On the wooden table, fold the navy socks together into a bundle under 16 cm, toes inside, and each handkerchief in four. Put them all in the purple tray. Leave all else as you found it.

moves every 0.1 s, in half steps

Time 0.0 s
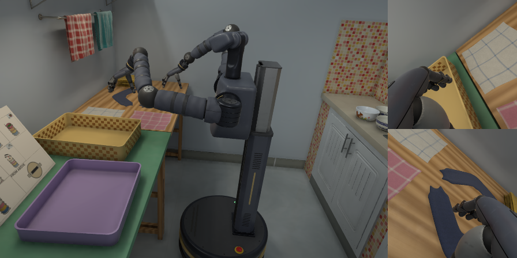C526 R471636693500600500400500509096t515488623i521606624m504606625r487607622l472604602e558543675 L412616595500600500600500491096t515512623i521394624m504394625r487393622l472396602e458597521

Lt500499500i500501500m500501500r500501500
L499502496501494498500t500497501i500502501r500502500l500501501
L496506493499484496500t500490503i500505502m500504501r500504500l500503502
L494508490500476494500t500498501i500502501m500503500e503492511
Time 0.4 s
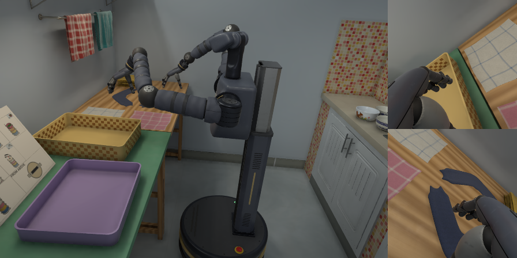C526 R471636693500600500400500509096t515488623i521606624m504606625r487607622l472604602e558543675 L412616594502600500600498499095t515507625i521397625m504396626r488396622l472397603e458597522

L497508489500470494500t500499501m500501500r500501500l500499500e504480509
L497508489500466492500t500501500i500498500r500502500l500502501e507474514
L495508488502466492500t500491502i500503501m500501500r500504500l500503502e507474514
L495508488502466492500t500497500i500502500m500504500e507476514
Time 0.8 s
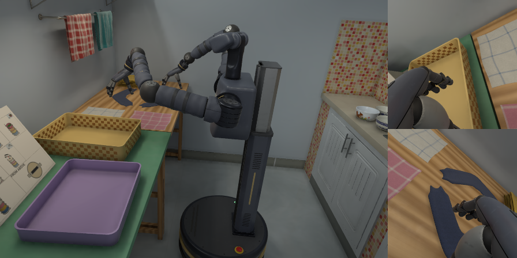C526 R471636693500600500400500509096t515488623i521606624m504606625r487607622l472604602e558544675 L411618592508600502597492523090t515503626i521400626m504397625r488400622l472401605e459592524

L495506488503466490500t500498500i500502500r500503500e507476514
L495508488503466490500i500500499m500504500r500503500l500501501e508478517
L495508488504464493500t500499499i500499499m500505500r500503500l500502501e509480515
L495508486504466493500t500498499i500502498r500504500l500503501e507482512
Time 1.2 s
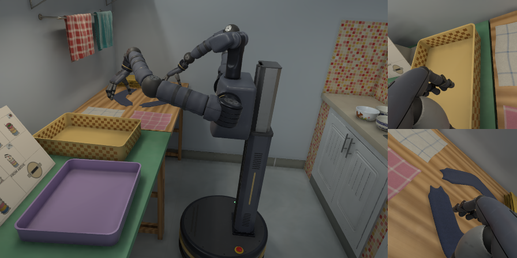C526 R471636693500600500400500509096t515488623i521606624m504606625r487607622l472604602e558544675 L410620590512599506589486544084t515503625i521405627m504402625r488403622l472403606e461588527

L495508486504466493500t500499500i500499499m500500499r500501500l500501500e507484512
L495508486503470495500t500489501i500499500m500503500r500502500l500501500e506484510
L497508489503476495500t500497500i500497499m500504500r500502500l500499500e505486505
L498504491503484497500i500500499e501492502
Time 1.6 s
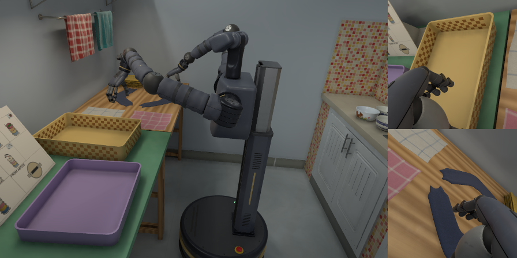C526 R471636693500600500400500509096t515488623i521606624m504606625r487607622l472604602e558543675 L409622588515598513575480563076t515496625i521404627m504407625r488406622l473407608e462584529

Li500502499m500502500e502494501
Lt500494500i500498499m500502500r500501500
Lt501479500i500504502m500506500
L500500500t500502500i500502499m500499500
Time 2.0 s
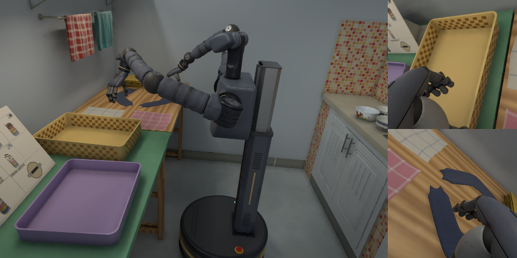C526 R471636693500600500400500509096t515488623i521606624m504606625r487607622l472604602e558544675 L409622587515598513574480564063t516487625i521405627m504411625r488407621l472405607e463584529

R500494500e500492500 L500494500i500501499m500498500e499496502
R500480500e500478500 L500480500i500497498e499482502
R501462498e500464500 L500464500t500504499i500498499e499464502
R501452498e502456499 L501452498t500501500i500502500e501454502
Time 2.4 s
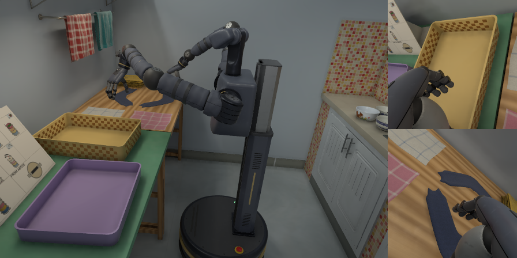C526 R470630692500600500400500509096t515488623i521606624m504606625r487607622l472604602e558539674 L409616587515598513574480564077t515498624i521405625m504408625r488407621l472405607e463580529

R502448499e503456497 L501450498e501454502
R500454500e502458499 L500454500t500501500e501458502
R500466500e497462503 L500466500e498462499
R500484500e495474505 L500484500e497476497
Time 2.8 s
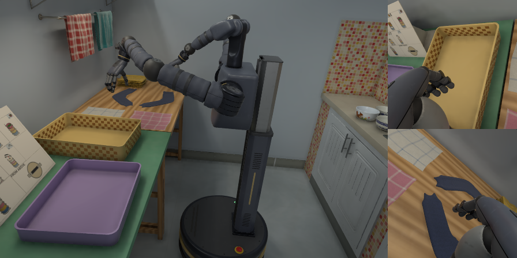C526 R471622693500600500400500509096t515488623i521606624m504606625r487607622l472604602e558530674 L409607587515598513574480564076t515499624i521407626m504408625r488407621l472405607e463570529

hold
hold
hold
hold
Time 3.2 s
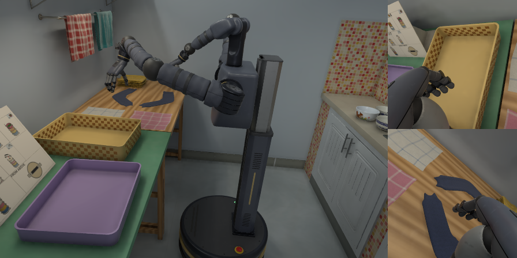C526 R471622692500600500400500509096t515488623i521606624m504606625r487607622l472604602e558529675 L409608587515598513574480564076t515499624i521407626m504408625r488407621l472405607e462570529

hold
B500500496
B500500490
B500500481
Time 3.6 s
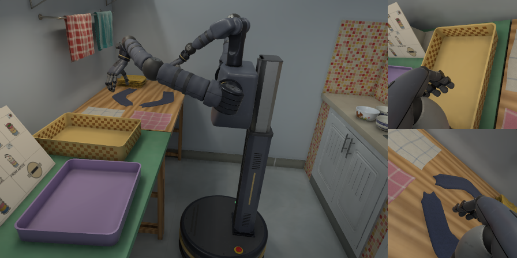C526 R473622694500600500401500511096t515488623i521606624m504606625r487607622l472604602e559529675 L409608590515598513575480563076t515499624i521407626m504408625r488407621l472405607e462569530

B500500472
R503500503 L503498503 B500500463
B500500456
B500500450
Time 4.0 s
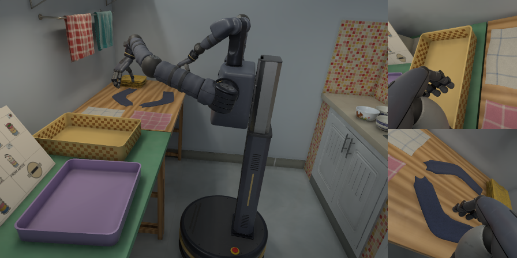C526 R489622704500600500402500522096t515488623i521606624m504606625r487607622l472604602e571529674 L414608607517598511582480554076t515499624i521407626m504408625r488407621l472405607e459569541

L499500502 B500500443
B500500437
R502500501 L502500501 B500500432
B500500428
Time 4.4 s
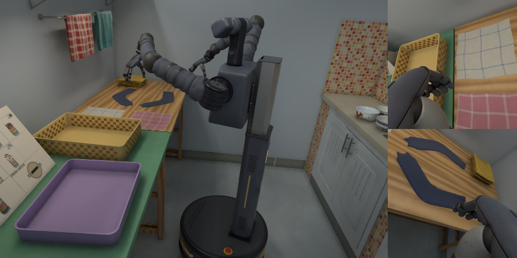C526 R517622715500600500408500540096t515488623i521606624m504606625r487607622l472604602e591529671 L425608635518598508591480537076t515499624i521407626m504408625r488407621l472405607e457569560

L502498501 B500500423
R502498499 B500500420
B500500417
B500500416
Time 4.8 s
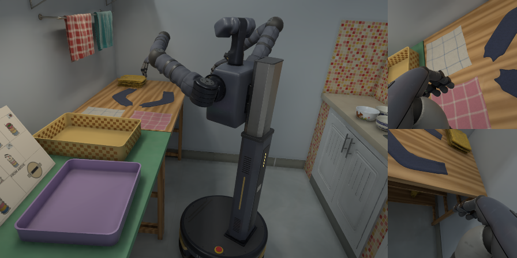C526 R555622721500600500421500561096t515488623i521606624m504606625r487607622l472604602e616529661 L446608666520598503597480514076t515499624i521407626m504408625r488407621l472405607e460569585

B500500415
B500500415
B500500416
B500500418
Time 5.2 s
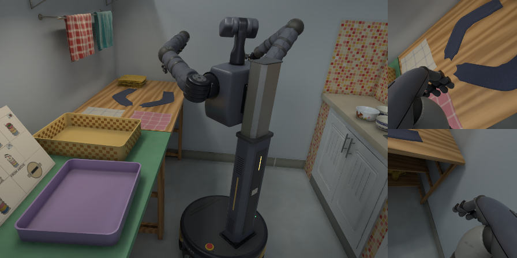C526 R595622718500600500438500579096t515488623i521606624m504606625r487607622l472604602e639529644 L476608691520598498597480490076t515499624i521407626m504408625r488407621l472405607e469569610

B500500421
B500500425
B500500429
B500500434
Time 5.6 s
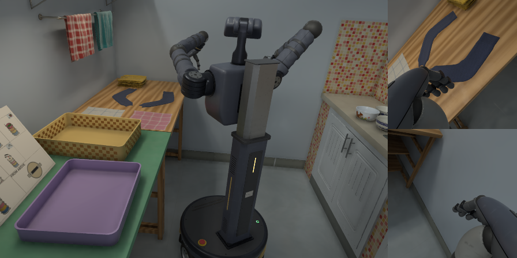C526 R628622707500600500457500590096t515488623i521606624m504606625r487607622l472604602e655529625 L506608707519598494593480469076t515499624i521407626m504408625r488407621l472405607e482569629

R498500499 B500500439
B500500445
B500500452
L498500499 B500500460
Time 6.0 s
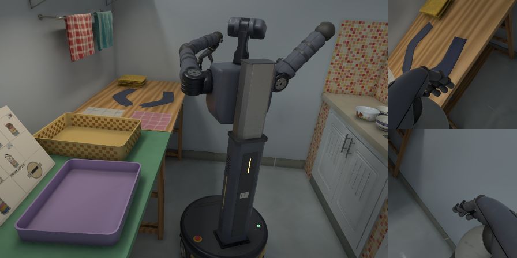C526 R650622695500600500472500596096t515488623i521606624m504606625r487607622l472604602e664529609 L529608714518598491587480454076t515499624i521407626m504408625r488407621l472405607e494569642

R498498501 L496500499 B500500468
B500500476
B500500484
R496500501 L496500499 B500500492
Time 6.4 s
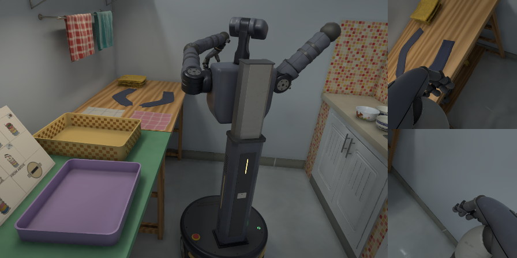C526 R658622689500600500478500598096t515488623i521606624m504606625r487607622l472604602e668529601 L539608716517598490584480449076t515499624i521407626m504408625r488407621l472405607e500569647

B505500498
B517500500
B532500501
B545500500
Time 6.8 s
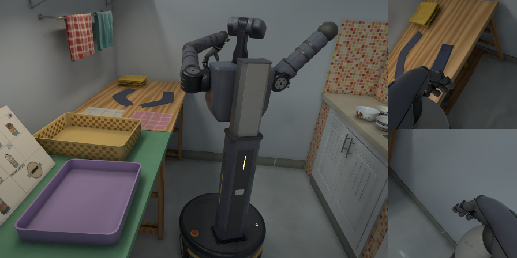C526 R656621694500600501478499598096t515488623i521606624m504606625r487607622l472604602e666529607 L538607721517598490584480449076t515499624i521407626m504408625r488407621l472405607e498569654

B554500500
B559500500
B559500500
B555500500
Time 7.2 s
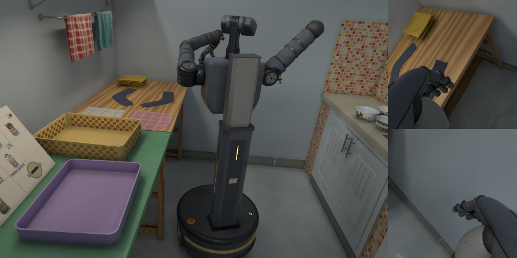C526 R650622722500600500478500598096t515488623i521606624m504606625r487607622l472604602e661529631 L531608749517598490584480449076t515499624i521407626m504408625r488407621l472405607e493569677

B547500500
B536500500
B521500500
B507500503
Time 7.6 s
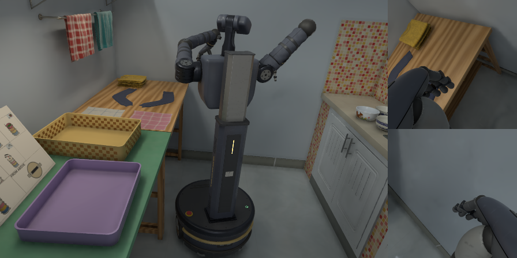C526 R647623736500600499478501598096t515488623i521606624m504606625r487607622l472604602e657529646 L528608763517598489584480449076t515499624i521407626m504408625r488407621l472405607e489569693

B500500515
B499500533
R496498501 L494500500 B500500550
R492502508 B500500558
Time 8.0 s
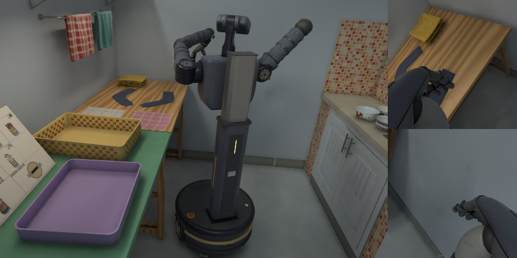C526 R634622744500600500468500595096t515488623i521606624m504606625r487607622l472604602e654529655 L512607758518598492589480458076t515499624i521407626m504408625r488407621l472405607e483569687

B500500556
B500500544
B500500526
hold
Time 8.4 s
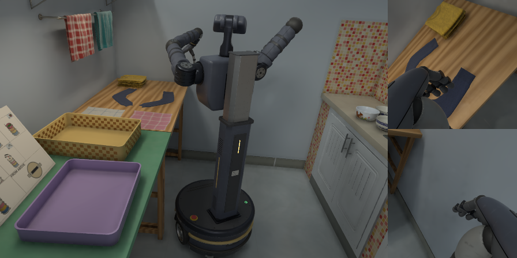C526 R617622753500600500457500590096t515488623i521606624m504606625r487607622l472604602e646529668 L495607752519598494593480468076t515499624i521407626m504408625r488407621l472405607e472569677

R506502500 L506500502
hold
L500500500
hold
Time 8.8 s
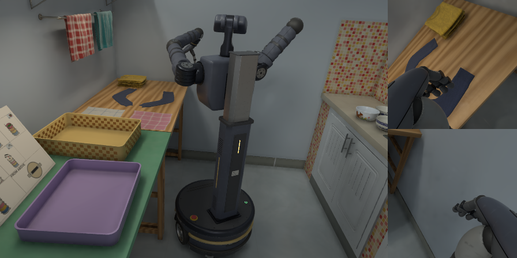C526 R618622752500600500458500591096t515488623i521606624m504606625r487607622l472604602e647529668 L496608753519598494593480468076t515499624i521407626m504408625r488407621l472405607e473570677

hold
hold
hold
L492510492501508502500e475496492
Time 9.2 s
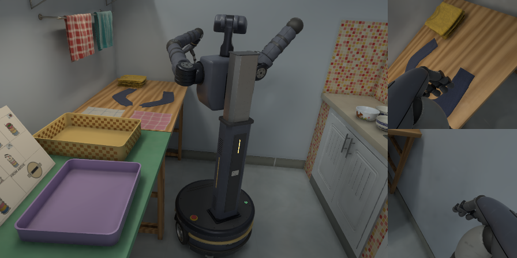C526 R618622752500600500458500591096t515488623i521606624m504606625r487607622l472604602e647529668 L496608753519598494592480467076t515499624i521407626m504408625r488407621l472405607e473570677

L482522483503516505500e455492484
L473532476504524507500e438498478
L472536474504530509500
L472536472506534510500
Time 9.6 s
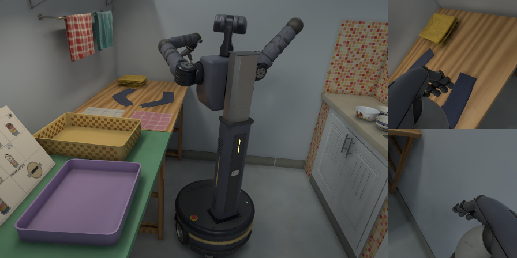C526 R618622752500600500458500591096t515488623i521606624m504606625r487607622l472604602e647529668 L490615748511599494585487450076t515499624i521407626m504408625r488407621l472405607e461569673

L474534473506534510500
L476532473506534510500
L475532475508534510500
L475532477508534508500
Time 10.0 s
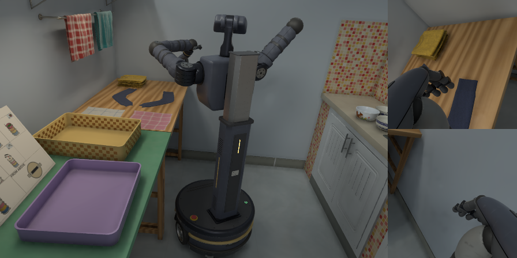C526 R618622752500600500458500591096t515488623i521606624m504606625r487607622l472604602e647529668 L485622742503600497571496429076t515499624i521407626m504408625r488407621l472405607e448572667

L477530477507536506500
L477530477505536503500
L477530477505536503500
L477528477503536503500
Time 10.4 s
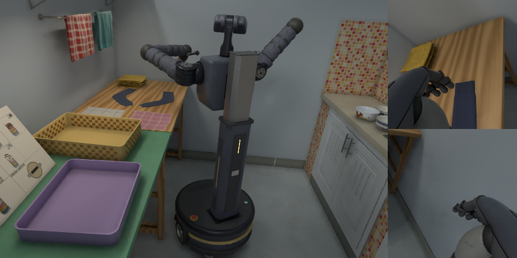C526 R618622752500600500458500591096t515488623i521606624m504606625r487607622l472604602e647529668 L480628738499600501549502413076t515499624i521407626m504408625r488407621l472405607e436576658

L477528477500536500500
L477528477500536500500
L476530479500536500500
L476530479500536500500
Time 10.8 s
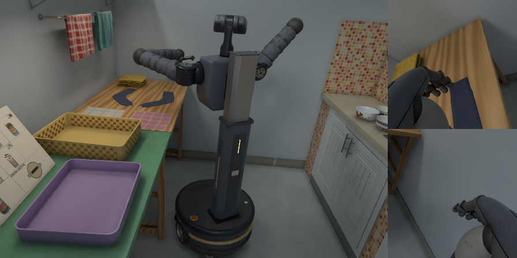C526 R618622752500600500458500591096t515488623i521606624m504606625r487607622l472604602e647529668 L475635733499600502524502403076t515499624i521407626m504408625r488407621l472405607e428581649

L474528479501536498500
L475528477501536498500
L475530477500536500500
L477532477498536499500
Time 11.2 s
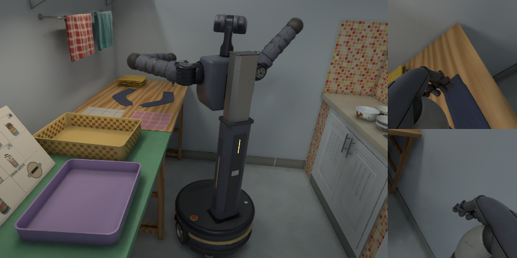C526 R618622752500600500458500591096t515488623i521606624m504606625r487607622l472604602e647529668 L470641728500600502497502400076t515499624i521407626m504408625r488407621l472405607e421586640

L476530479498536499500e479514461
Re499494504 L473532478500536500500e483510462
L471534476500536500500
L472538474500536500500
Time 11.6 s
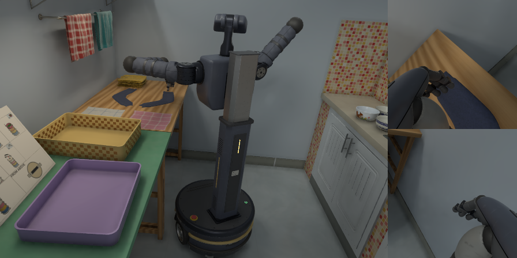C526 R618622752500600500458500591096t515488623i521606624m504606625r487607622l472604602e646529669 L464648724500600501471501404076t515499624i521407626m504408625r488407621l472405607e417589632

L472534474500536500500
L470538472500536500500
L470538474500532500500
L475534477500526500500
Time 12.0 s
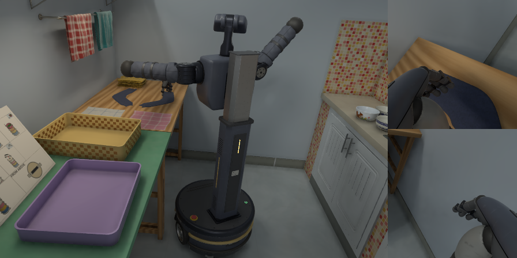C526 R618622752500600500458500591096t515488623i521606624m504606625r487607622l472604602e646529668 L458656718501600501449501414076t515499624i521407626m504408625r488407621l472405607e415594626

L480526482500520500500
L488514491
L497504497500504500500
L500500500
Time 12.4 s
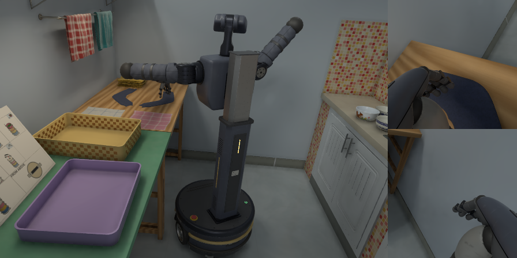C526 R618622752500600500458500591096t515488623i521606624m504606625r487607622l472604602e646529668 L456659716501600501443502418076t515499624i521407626m504408625r488407621l472405607e414597624

hold
hold
L501504498
L501510498
L500512500
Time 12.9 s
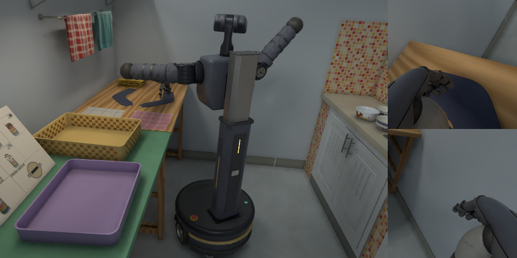C526 R618622752500600500458500591096t515488623i521606624m504606625r487607622l472604602e646529668 L456660716501600501443501418076t515499624i521407626m504408625r488407621l472405607e414597624

L500512500
L500512500
L498512499502498501500
L498510499
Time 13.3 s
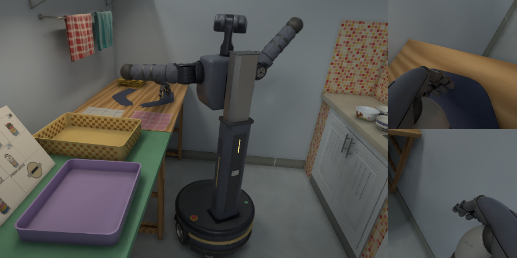C526 R618622752500600500458500591096t515488623i521606624m504606625r487607622l472604602e646529668 L456662716501600501443502418076t515499624i521407626m504408625r488407621l472405607e414598624

L501510498
L500512500
L500512500
L500512500
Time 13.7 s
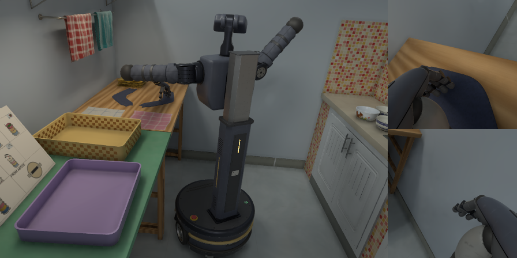C526 R618622752500600500458500591096t515488623i521606624m504606625r487607622l472604602e646529668 L456665716501600502443502418076t515499624i521407626m504408625r488407621l472405607e415599624

L500512500
L500512500
L500510500
L500510500
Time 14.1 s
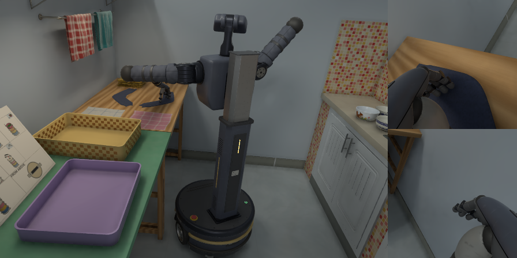C526 R618622752500600500458500591096t515488623i521606624m504606625r487607622l472604602e646529668 L456667716501600502443502418076t515499624i521407626m504408625r488407621l472405607e415600624

L500512500
L500512500
L500500500
hold
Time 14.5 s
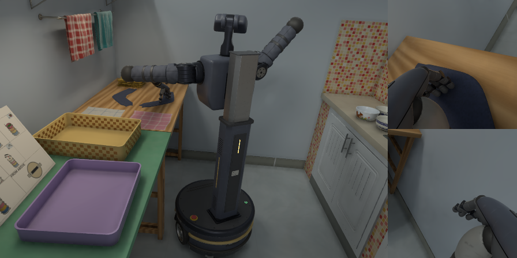C526 R618622752500600500458500591096t515488623i521606624m504606625r487607622l472604602e646529668 L456668716500600502443502418077t515499624i521407626m504408625r488407621l472405607e415601624

Lt500499500
hold
L501500498
hold
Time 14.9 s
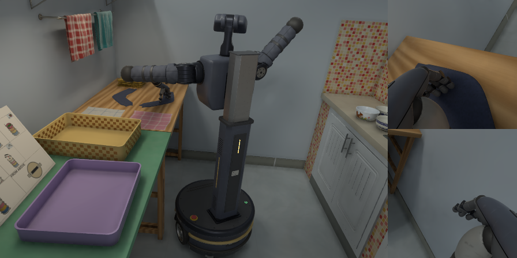C526 R618622752500600500458500591096t515488623i521606624m504606625r487607622l472604602e646529668 L456668716501600502443502418076t515499624i521407626m504408625r488407621l472405607e415601624

hold
L500504500
L502510499498502499500t500496500i500502500m500503500r500503500l500501501
Li500501500m500501500r500505500l500505502
Lt501488501i500504500m500503500r500505500
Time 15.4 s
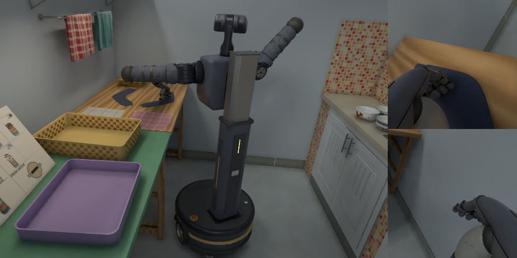C526 R618622752500600500458500591096t515488623i521606624m504606625r487607622l472604602e646529668 L456668716501600501443501418076t514499624i521408626m504409625r488409621l472406607e415601624

Lt501481500i500508500m500505500r500504500l500504501
Lt501480500i500509500m500506500
L498510499500500500500t501482499i500508500m500506500r500503500l500503500
Lt502485498i500509500m500508500r500507500l500506500
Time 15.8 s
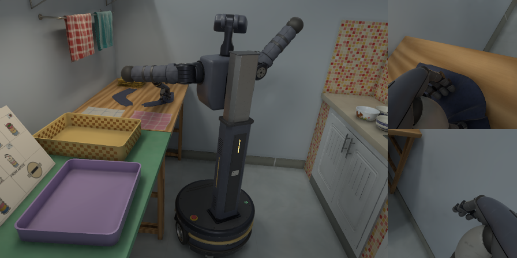C526 R618622752500600500458500591096t515488623i521606624m504606625r487607622l472604602e646529668 L456668716501600501443501418052t515482624i521416626m504414625r488414621l473412609e415601624

Lt501488498i500509499m500508499r500509500l500508500
Lt501495499m500507499r500509500l500508500
Lm500506500r500508500l500508500
Lt500503501r500506500
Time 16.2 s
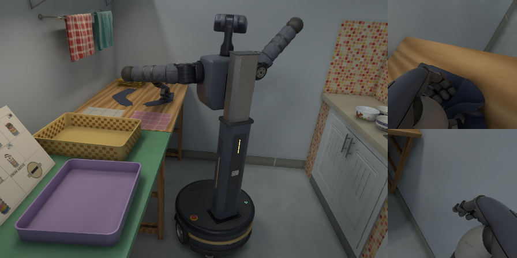C526 R618622752500600500458500591096t515488623i521606624m504606625r487607622l472604602e646529668 L456668716501600502443502418035t516473623i521423625m504422624r488423622l473421609e415601624

Lt500504501l500504500
Lt500505501i500500501m500500501r500501500l500501500
L499508498t500509502i500499501m500498501r500496500l500496500
Lt499511502i500497501m500497501r500494500l500493500
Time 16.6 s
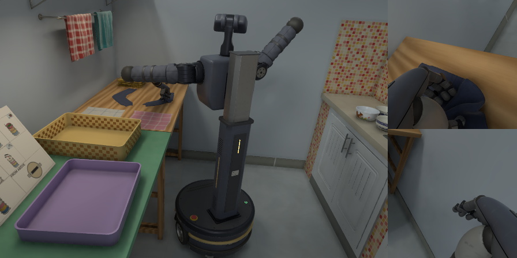C526 R618622752500600500458500591096t515488623i521606624m504606625r487607622l472604602e646529668 L456668716501600502443502418037t515476624i521424625m504424625r488425622l472424609e415601624

Lt500510501m500497500r500494500
Lt500510501i501497500m500497500
Lt500510500
Lt500509500m500498500
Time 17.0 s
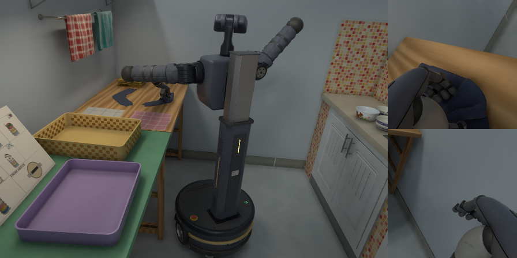C526 R618622752500600500458500591096t515488623i521606624m504606625r487607622l472604602e646529668 L456668716501600501443502418046t515482624i521422625m504421625r488421622l472419609e415601624

Lt500502500i500502500m500502500r500503500l500503500
Lt501493500i500503500m500501500r500506500l500506500
Lt501485499i500507500m500503500
Lt502479497i499509499m500504500
